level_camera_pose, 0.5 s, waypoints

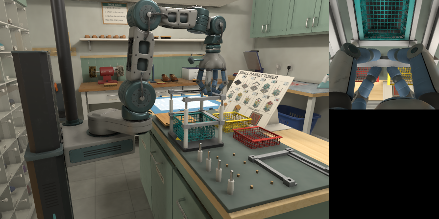R 197 169 899, 2 100 1, 46 -2 89, 24, tips 0 -22 156, 22 0 157, 0 21 157, -21 0 157. Base. Camera 391, 0 26 96, 100 1 0
R549542475502600501546498589024t500500500i500500500m500500500r500500500 B500500500

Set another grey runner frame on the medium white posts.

R549544475501600501546498589009t500522488i463501475m500465476r535501477
